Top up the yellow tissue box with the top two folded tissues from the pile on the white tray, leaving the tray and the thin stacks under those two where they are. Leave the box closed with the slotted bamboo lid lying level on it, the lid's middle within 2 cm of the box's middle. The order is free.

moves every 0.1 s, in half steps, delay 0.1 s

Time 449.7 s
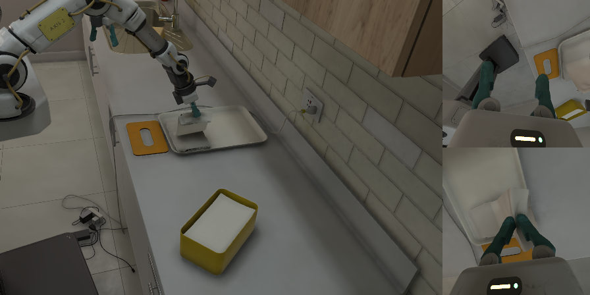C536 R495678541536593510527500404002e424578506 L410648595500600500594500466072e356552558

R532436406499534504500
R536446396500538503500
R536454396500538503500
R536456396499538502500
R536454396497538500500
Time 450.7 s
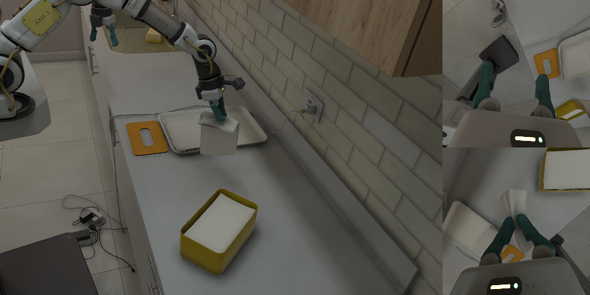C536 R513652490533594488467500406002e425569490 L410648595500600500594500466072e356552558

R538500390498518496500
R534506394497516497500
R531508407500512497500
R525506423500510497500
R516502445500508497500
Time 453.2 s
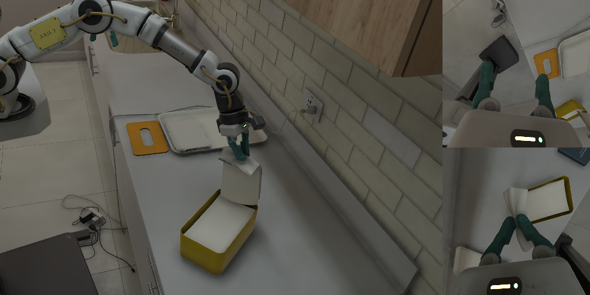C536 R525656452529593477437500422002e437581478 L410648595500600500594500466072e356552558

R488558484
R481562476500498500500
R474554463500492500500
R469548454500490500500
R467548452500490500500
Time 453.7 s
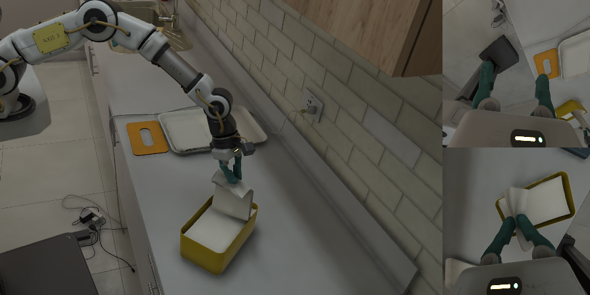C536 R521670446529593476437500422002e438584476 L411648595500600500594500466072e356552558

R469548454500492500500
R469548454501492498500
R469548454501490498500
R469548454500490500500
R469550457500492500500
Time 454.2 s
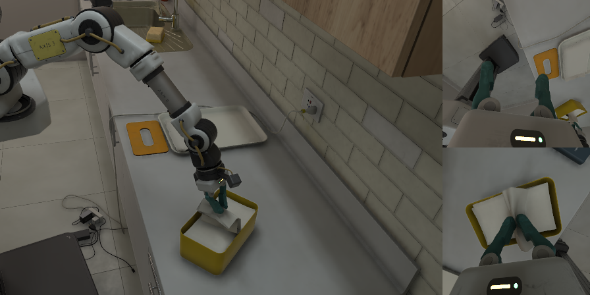C536 R513683433531593479444501417002e439585467 L411648595500600500594500466072e356552558

R473550461500492500500
R481544476
R492534491
R497520500
hold
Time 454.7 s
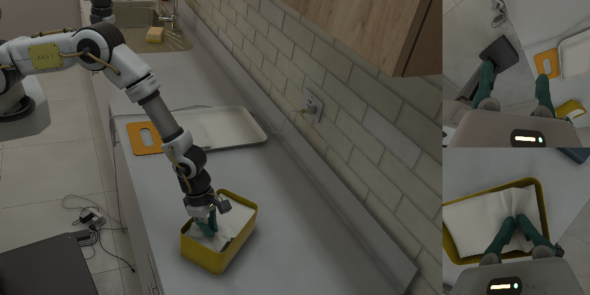C536 R509695426532593481448500415002e441592459 L411648595500600500594500466072e356552558

hold
hold
hold
hold
R497498500500500500524
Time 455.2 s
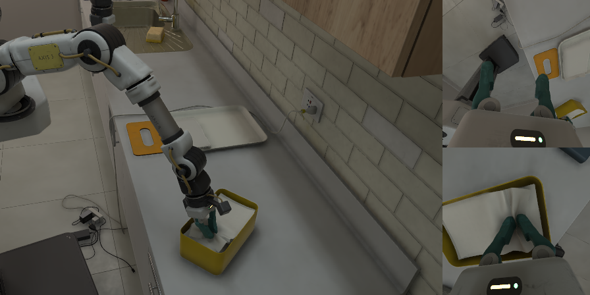C536 R509695426532593481448500415002e441592459 L411648595500600500594500466072e356552558

hold
hold
hold
hold
hold
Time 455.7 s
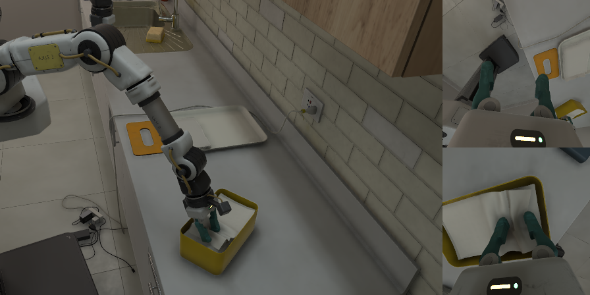C536 R509695426532593481448500415026e441592459 L411648595500600500594500466072e356552558

hold
hold
hold
R496478502498500499529
R496458505
R492430515500502500500
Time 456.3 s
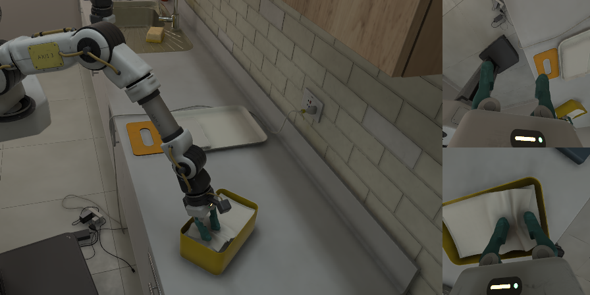C536 R509693426532593480448500415026e441591459 L411648595500600500594500466072e356552558

R486418531502504501500
R472440568502510501500
R457472609500516500500
R451494628499520502500
R450502632499522502500
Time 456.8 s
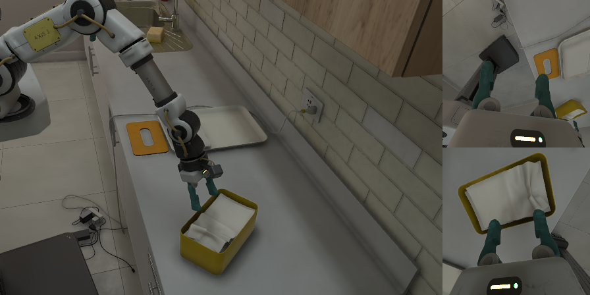C536 R503680443531593478441501419055e435577471 L410648595500600500594500466072e356552558

R447506632500522503500
R444508630499522502500
R441510627499520502500
R436514625500520500500
R431520621500520500500
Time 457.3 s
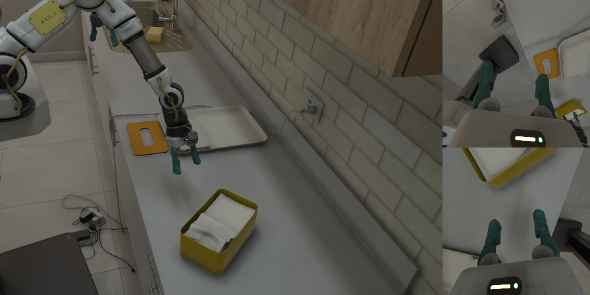C536 R488682480525593472426500433055e423576506 L410648595500600500594500466072e356552558

R427524617497520500500
R424526614497520500500
R422526613498520499500
R423526611500520500500
R423526611500520500500
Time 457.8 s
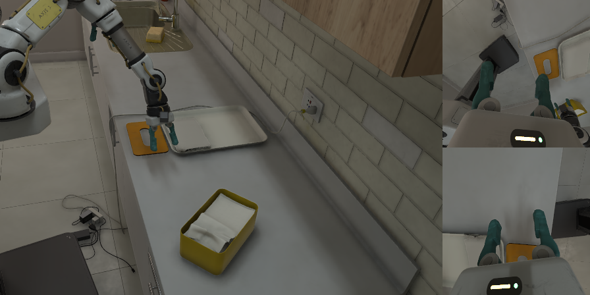C536 R470688507521592467416499446055e408582523 L410648595500600500594500466072e356552558

R423526611498520499500
R425526610498520499500
R425528610498520499500
R429534605498520499500
R439550587498516499500
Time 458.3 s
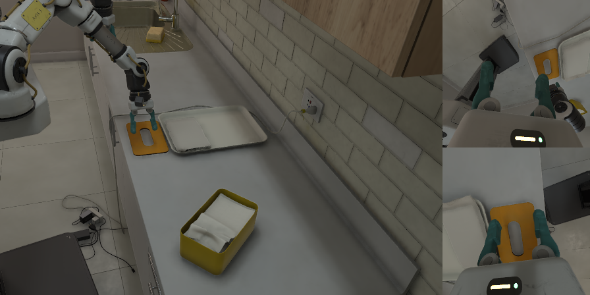C536 R451696536515591461407500462055e391592535 L410648596500600500594500466072e356552558

R454564564498512499500
R477560533
R492546512
R500526500
hold
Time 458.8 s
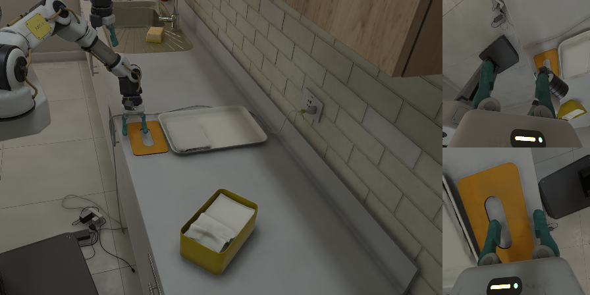C536 R443710548513590459405500469055e388608539 L410648596500600500594500466072e356552558

hold
hold
hold
hold
hold
R502500494
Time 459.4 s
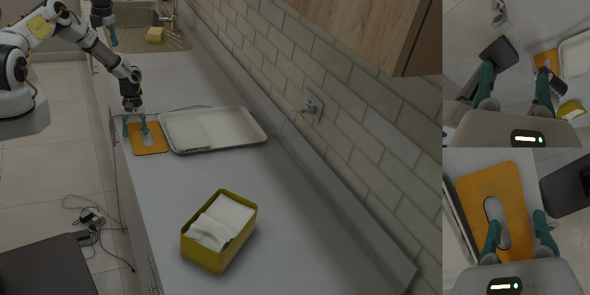C536 R443710548513590459405500469055e388608539 L410648596500600500594500466072e356552558

hold
R501498496
hold
R500498497
hold
hold
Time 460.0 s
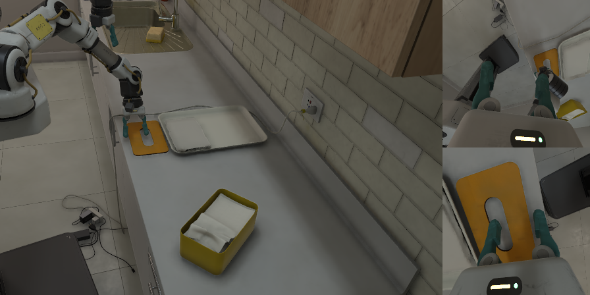C536 R444710548513590459405500469055e388608539 L410648596500600500594500466072e356552558

hold
hold
hold
hold
hold
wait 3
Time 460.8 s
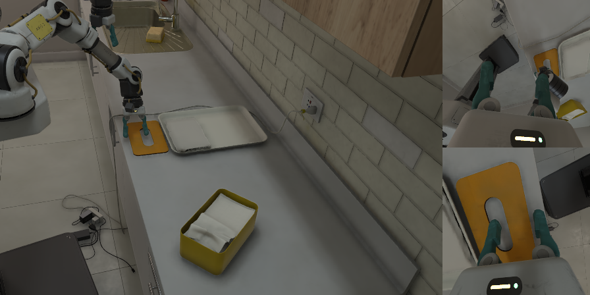C536 R444710548513590459405500469055e388608539 L410648596500600500594500466072e356552558

hold
hold
hold
hold
hold
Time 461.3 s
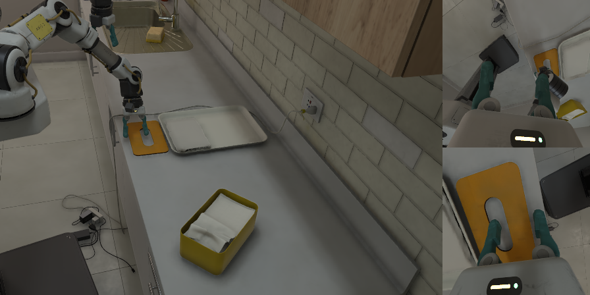C536 R444710548513590459405500469055e388608539 L410648596500600500594500466072e356552558

hold
hold
hold
hold
hold
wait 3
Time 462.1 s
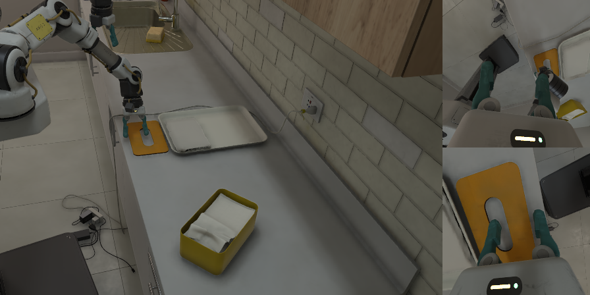C536 R444710548513590459405500469055e388608539 L410648596500600500594500466072e356552558

hold
hold
hold
hold
R498500499
R497504497
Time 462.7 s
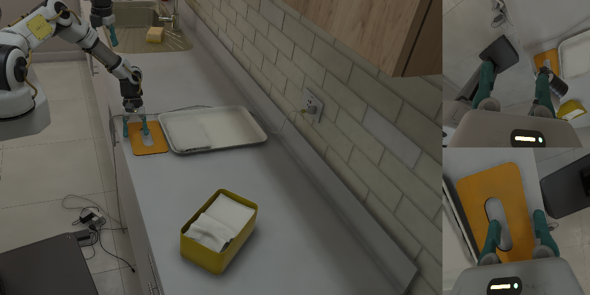C536 R444710548513590459405500469055e388608539 L410648596500600500594500466072e356552558

R497506497502502501500
R498508496
R498508496
R500508497
R498508499
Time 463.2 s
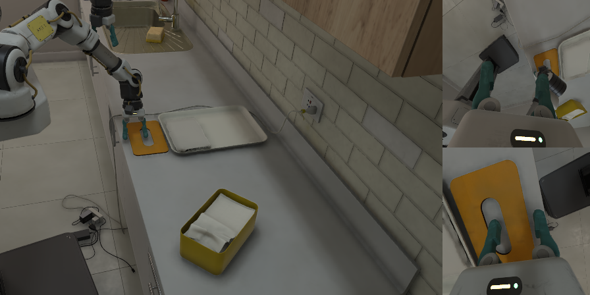C536 R443712547512591460405500470055e389609539 L410648596500600500594500466072e356552558

R498508499
R500508497
R500498497
hold
hold
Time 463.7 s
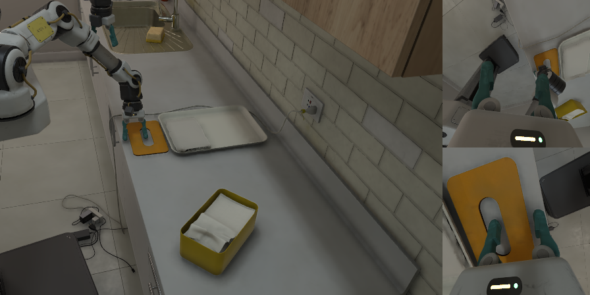C536 R443713547512591460405500470055e389611539 L410648596500600500594500466072e357552558

hold
hold
hold
R498498499500500500473
hold
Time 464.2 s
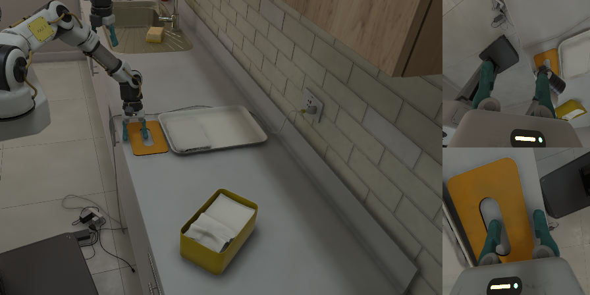C536 R443713547512591460405500470055e389610539 L410648596500600500594500466072e356552558

hold
hold
hold
hold
hold
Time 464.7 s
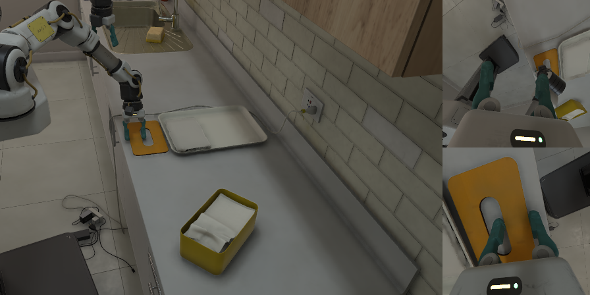C536 R443713548513591460405500470040e389610539 L410648596500600500594500466072e356552558

hold
R491492495
R484480491
R487458494
R497436492500498500500
R518430473502486504500
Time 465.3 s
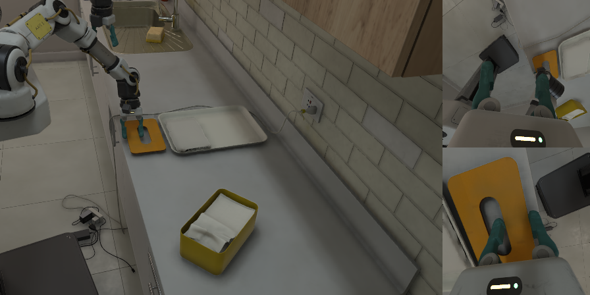C536 R441707547513591460405500470040e386603538 L410648596500600500594500466072e356552558

R535436451503474508500
R548452433506464511500
R555464426508458509500
R556470424508458509500
R556470424506458508500
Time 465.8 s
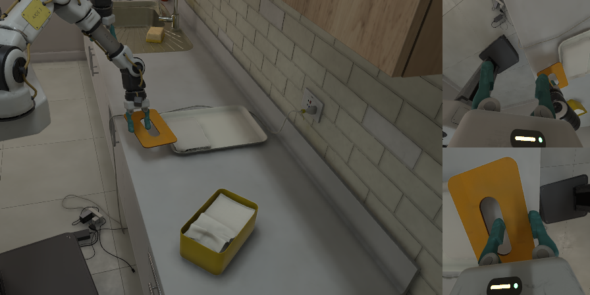C536 R450695534515593468415496447040e393588533 L410648596500600500594500466072e357552558

R553472424505456507500
R555472423506456505500
R555472423506456505500
R555470423506456502500
R555470426504456501500
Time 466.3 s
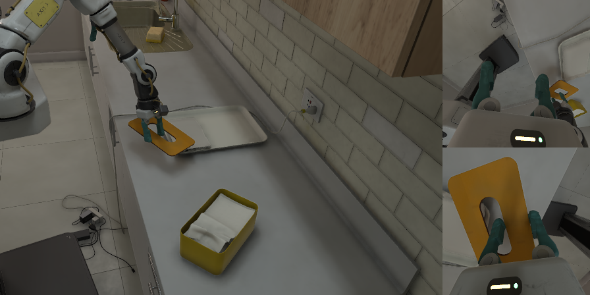C536 R465688515519596480443495418040e408575518 L410648596500600500594500466072e356552558

R555470426504456501500
R555472426504456501500
R555472423504456498500
R555476423504456498500
R553480424503456497500
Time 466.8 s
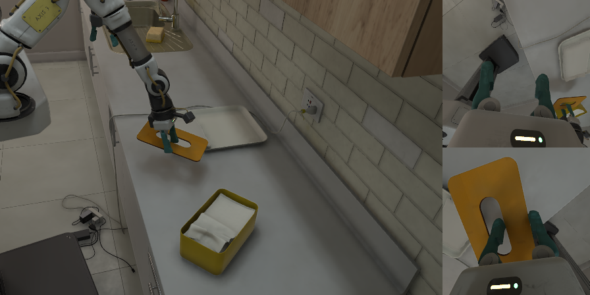C536 R480681496524597493480498402040e421568495 L410648595500600500594500466072e356552558

R555486423504456495500
R555490423502456494500
R555494423504456493500
R553496424502456491500
R553498424502456491500
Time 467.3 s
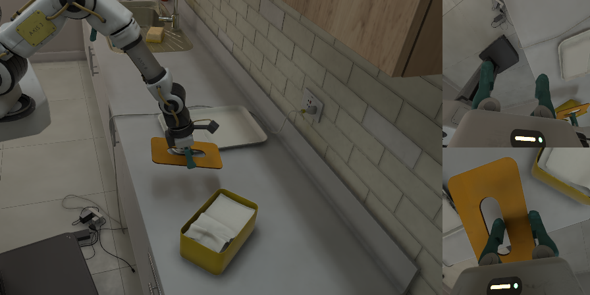C536 R496679474528596507524501403040e429571464 L411648595500600500594500466072e356552558

R553498424502456489500
R552498423501458487500
R551496425501458487500
R552496426501458487500
R554498427500458484500
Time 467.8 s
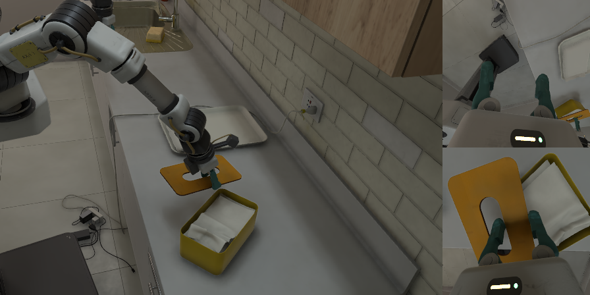C536 R510678454531593520559497420040e431584443 L411648595500600500594500466072e356552558

R552498429499458483500
R548500433499460483500
R540506442500468484500
R531516456501476487500
R517524475498486493500
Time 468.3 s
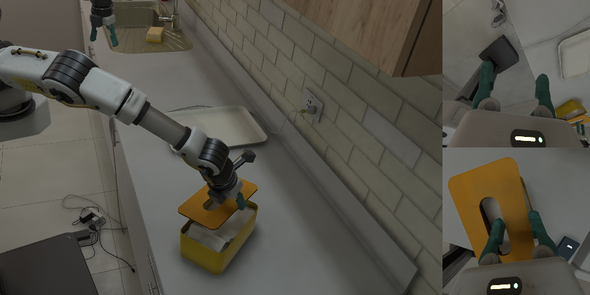C536 R522679438534589531581489442040e433600435 L411648595500600500594500466072e356552558

R505526494498494496500
R497516503
R496504505500500500500
R496498502
hold
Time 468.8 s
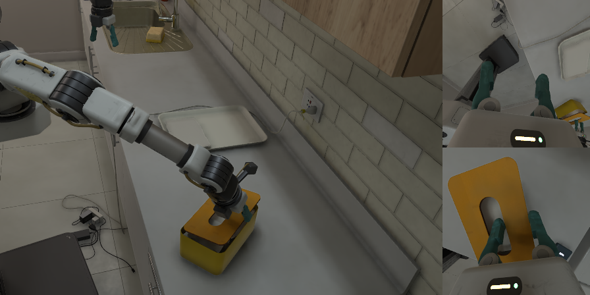C536 R525684435535588532584486447040e435609435 L410648595500600500594500466072e356552558

hold
hold
hold
R495494506
hold
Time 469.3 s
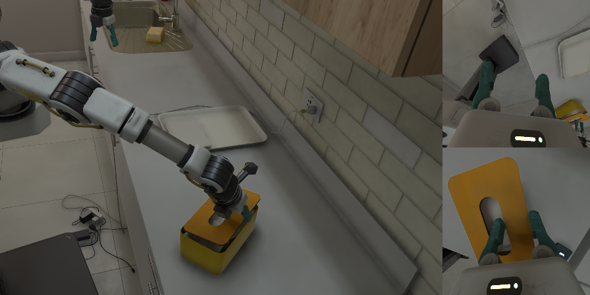C536 R525684435535588533584486447040e435609435 L411648595500600500594500466072e356552558

R495496503
R496498502500498500500
hold
hold
hold
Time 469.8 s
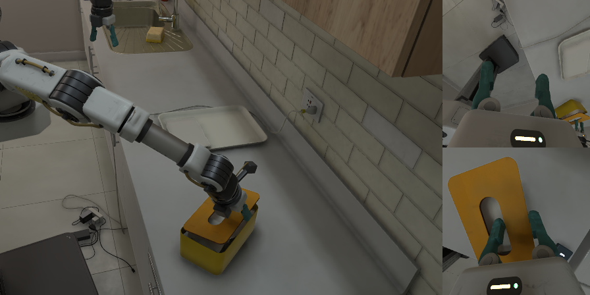C536 R525684435535588533584486448040e435608435 L411648595500600500594500466072e356552558

R496508502
R496520502500502500500
R496522502
R496514502
R492508501
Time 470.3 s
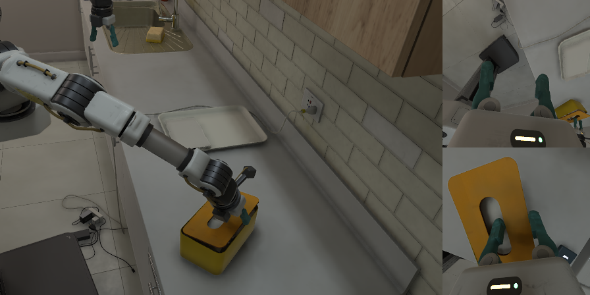C536 R524688436535588532584486447040e435611435 L411648595500600500594500466072e356552558

R489506501499500502500
R490506499
R494506500496500502500
R496508502495500503500
R497506503495500503500
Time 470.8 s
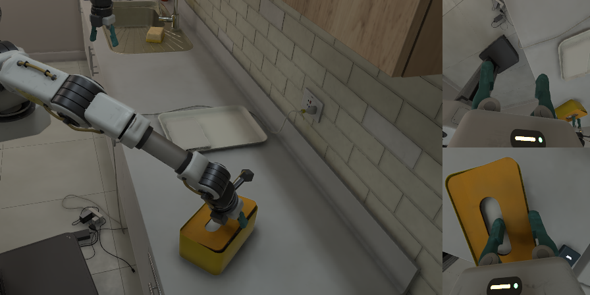C536 R523691435534589531584486448040e435611435 L411648595500600500594500466072e356552558

hold
R497498500
hold
hold
hold
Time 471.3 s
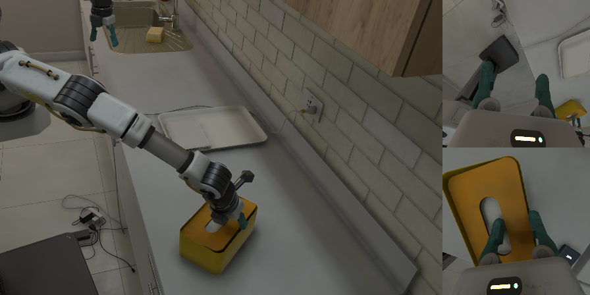C536 R523692436533590529584486448040e436612436 L411648595500600500594500466072e356552558

hold
R499498502500500500512
hold
R496496502
hold
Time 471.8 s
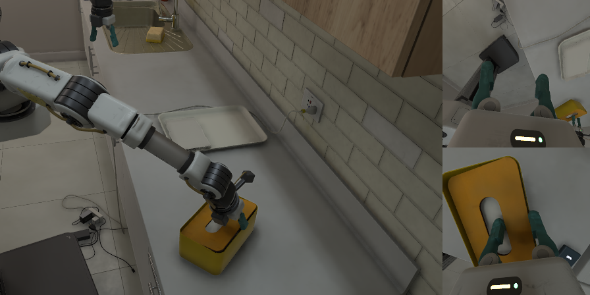C536 R523692436533590529584486448044e436612436 L411648595500600500594500466072e356552558

hold
hold
hold
hold
R497486500
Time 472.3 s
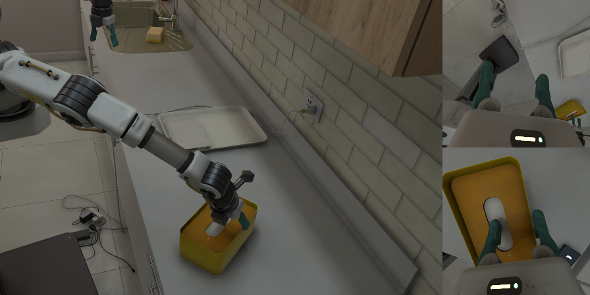C536 R523692436533590529584486448052e436612436 L411648595500600500594500466072e356552558

R497470500
R493446502
R485430502
R468420506
R453422511
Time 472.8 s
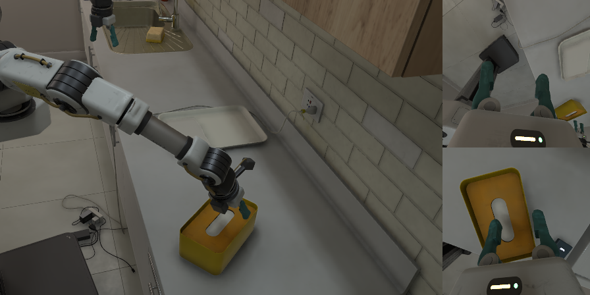C536 R521678436533590529584486448052e433599434 L411648595500600500594500466072e356552558

R444428515
R444440515
R457454513
R469470508
R483486504
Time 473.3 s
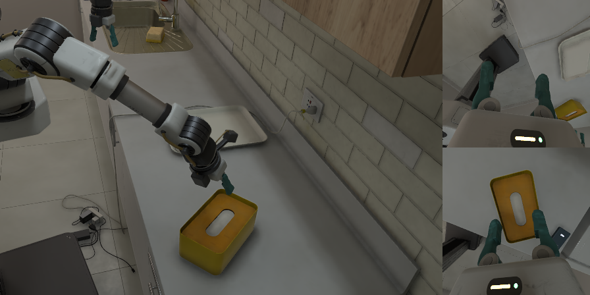C536 R510665439533590529584486448052e424583433 L410648595500600500594500466072e357552558

R492494503
hold
hold
hold
hold
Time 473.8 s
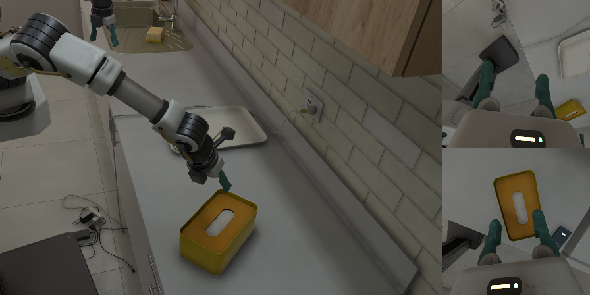C536 R509664439533590529584486448052e422581433 L411648595500600500594500466072e357552558

hold
hold
hold
hold
hold
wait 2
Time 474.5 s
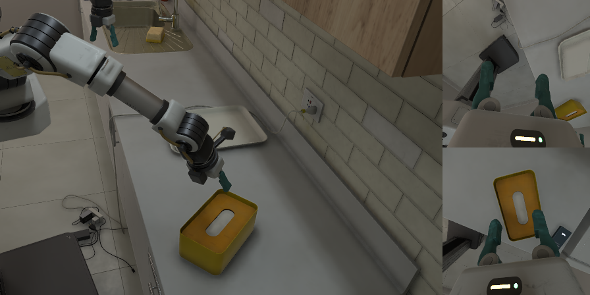C536 R509664439533590529584486448052e422581433 L411648595500600500594500466072e357552558

hold
hold
hold
hold
hold
